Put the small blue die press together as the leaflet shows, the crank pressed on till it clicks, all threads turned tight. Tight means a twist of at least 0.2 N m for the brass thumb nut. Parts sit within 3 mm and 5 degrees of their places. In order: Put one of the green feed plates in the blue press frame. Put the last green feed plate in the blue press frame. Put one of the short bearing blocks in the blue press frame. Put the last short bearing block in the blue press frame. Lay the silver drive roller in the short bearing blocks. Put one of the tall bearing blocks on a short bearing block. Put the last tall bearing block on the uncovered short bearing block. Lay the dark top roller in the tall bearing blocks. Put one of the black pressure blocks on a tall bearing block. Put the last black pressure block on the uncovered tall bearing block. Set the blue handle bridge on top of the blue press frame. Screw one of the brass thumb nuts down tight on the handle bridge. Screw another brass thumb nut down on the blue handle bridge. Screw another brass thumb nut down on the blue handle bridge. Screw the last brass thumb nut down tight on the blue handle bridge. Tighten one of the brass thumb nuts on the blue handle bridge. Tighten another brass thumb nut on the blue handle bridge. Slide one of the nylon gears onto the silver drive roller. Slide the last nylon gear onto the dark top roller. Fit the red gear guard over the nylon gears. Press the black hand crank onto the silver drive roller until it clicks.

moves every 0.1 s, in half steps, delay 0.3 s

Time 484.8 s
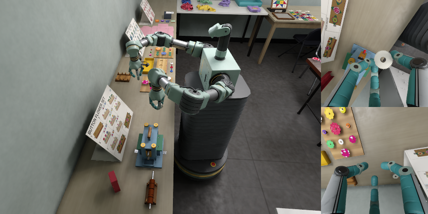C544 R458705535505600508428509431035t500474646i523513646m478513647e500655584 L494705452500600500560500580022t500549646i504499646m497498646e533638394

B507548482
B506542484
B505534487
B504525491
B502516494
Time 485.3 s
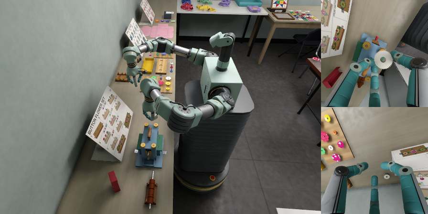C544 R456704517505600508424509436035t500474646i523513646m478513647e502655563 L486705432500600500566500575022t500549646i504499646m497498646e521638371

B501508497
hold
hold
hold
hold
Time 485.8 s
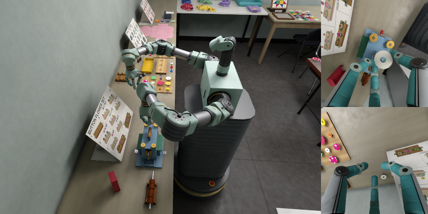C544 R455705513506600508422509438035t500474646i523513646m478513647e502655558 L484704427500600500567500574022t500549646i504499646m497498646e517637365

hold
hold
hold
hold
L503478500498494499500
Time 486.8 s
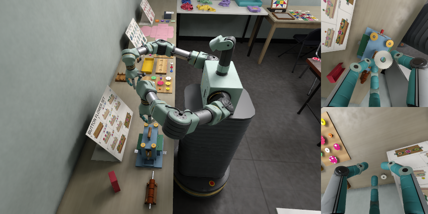C544 R455705513506600508422509438035t500474646i523513646m478513647e502655557 L484700425502600497561501579022t500549646i504499646m497498646e518635366

L504506456481430476500
L504506456483430474500
L505506454487430473500
L505506454491430471500
L505506451494430471500
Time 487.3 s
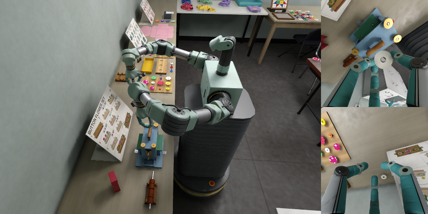C544 R455705513506600508422509438035t500474646i523513646m478513647e502655557 L485701416521597489520506598022t500549646i504499646m497498646e517635368

L505506451496430470500
L505506451501430469500
L506506453505430470500
L508506451508430470500
L508508451509432471500
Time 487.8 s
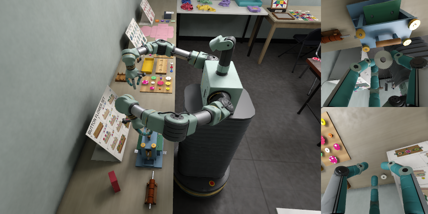C544 R455705513506600508422509438035t500474646i523513646m478513647e502655557 L486703406545589503468514594022t500549646i504499646m497498646e517639365

L506506450512432474500
L508508451517432475500
L509506450520430477500
L511510451521430479500
L511518451523430483500
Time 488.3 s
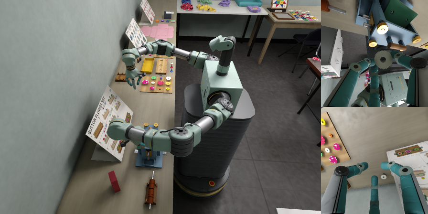C544 R455705513506600508422509438035t500474646i523513646m478513647e502655557 L487705395553574541425520563022t500549646i504499646m497498646e524651352

L514532454526430485500
L513564458523438488500
L510594467521448491500
L507616480514466493500
L504622490507480498500
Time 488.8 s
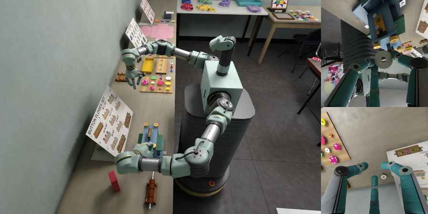C544 R455704513505600508422509438035t500474646i523513646m478513647e502655557 L489711385531557576405524520022t500549646i504499646m497498646e541665339

L503618497
L503604503
L505572512
L504538520
L504512517
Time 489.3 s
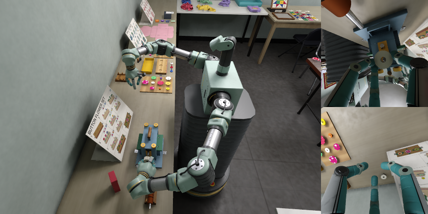C544 R455705513506600508422509438035t500474646i523513646m478513647e502655557 L489737382520551584404526507022t500549646i504499646m497498646e541676338

L504500511
hold
hold
hold
hold
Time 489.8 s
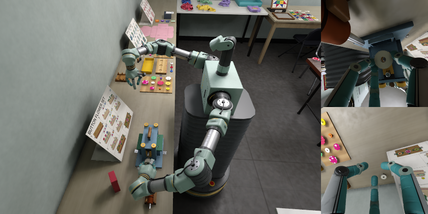C544 R455704513505600508422509438035t500474646i523513646m478513647e502655557 L489742384519551584404526506022t500549646i504499646m497498646e540678339

hold
hold
L502496510
L501496517
L501498520
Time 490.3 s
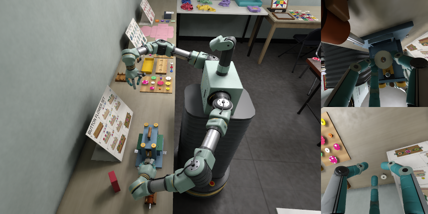C544 R455705513506600508422509438035t500474646i523513646m478513647e502655557 L489742384519551584404526506022t500549646i504499646m497498646e540678339

L503498518
L503496518
L504496520
L504496522
L504496522
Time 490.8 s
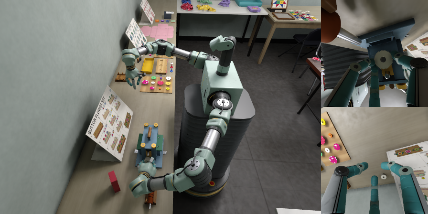C544 R455705513506600508422509438035t500474646i523513646m478513647e502655557 L489742387519551584404526506022t500550646i504499646m497498646e540678339

L504498520
L504498517501500498500
hold
hold
hold
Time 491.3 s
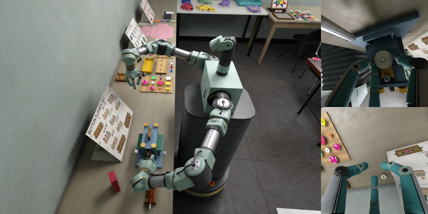C544 R455705513506600508422509438035t500474646i523513646m478513647e502655557 L489742392519551584404526506022t500550646i504499646m497498646e540678339

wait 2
Lt500514499i503497500m496497500
hold
Lt500514499i504497500
Lt500509499i504497500m496497500
Lt500502500
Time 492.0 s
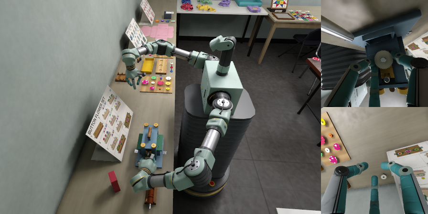C544 R455705513506600508422509438035t500474646i523513646m478513647e502655557 L489743392520551584404526507031t500558646i506498646m494497646e540678339

Lt500499501
Lt500497501
Lm499500501
hold
hold
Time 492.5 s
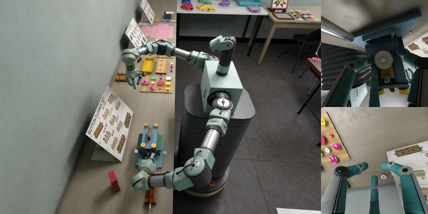C544 R455705513506600508422509438035t500474646i523513646m478513647e502655557 L489743392520551584404526507041t500563646i510495646m490494646e540678339

L500492479499500502500
L498484459492500503500
L495454466469500508500
L495422493447500512500e533440486
L494398522430500516500e532424488
L494390534423500518500e511424499
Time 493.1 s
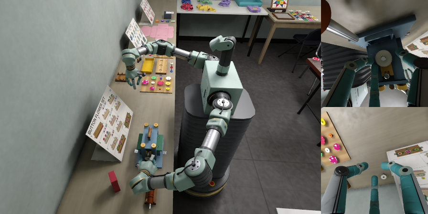C544 R455705513506600508422509438035t500474646i523513646m478513647e502655557 L489740387519556581403525505041t500562646i510495646m490494647e542676338

L491390537422500520500
L490390536422500520500
L491398535425500520500
L494408532432500518500
L496428526447500512500
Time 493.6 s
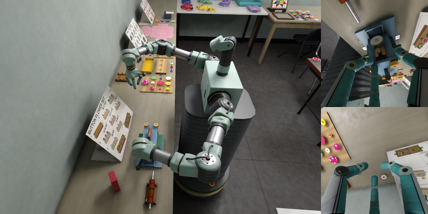C544 R455705513506600508422509438035t500474646i523513646m478513647e502655557 L487719391509592538401511495041t500562646i510495646m490494647e545659338

L498450517464500508500
L502474510
L502488504493500502500
hold
hold
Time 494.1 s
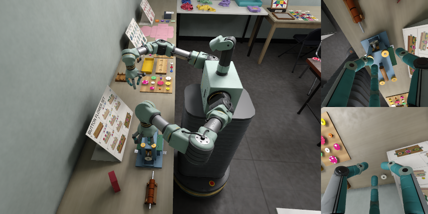C544 R455705513506600508422509438035t500474646i523513646m478513647e502655557 L485704395499600501400499492041t500562646i510495646m490494647e537644346

hold
hold
hold
L505498504
hold
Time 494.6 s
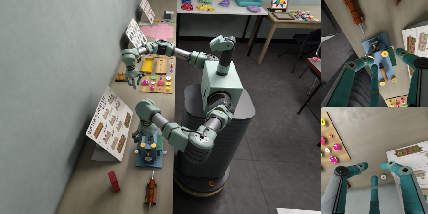C544 R455705513506600508422509438035t500474646i523513646m478513647e502655557 L485704395499600500400499492041t500562646i510495646m490494647e536644346

hold
hold
B500499499
B501494490
B502486473
B502476455
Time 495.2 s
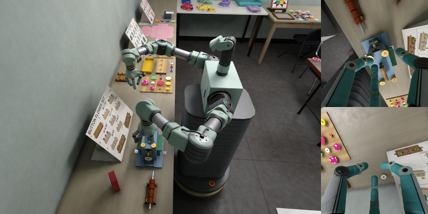C544 R455705513506600508422509438035t500474646i523513646m478513647e502655557 L485704395499600500400499492041t500562646i510495646m490494647e536644346

B502469443
B503466438
B503467441
B502473450
B501482466
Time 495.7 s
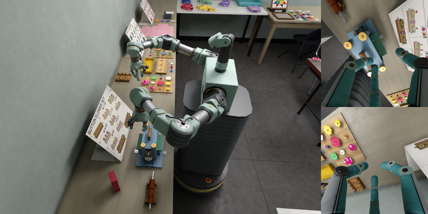C544 R463705549507600507413509451035t500474646i523513646m478513647e518655585 L474704428499600500400499509041t500562646i510495646m490494647e516644371

B501492483
B502493487
B506487474
B509477457
B511470444
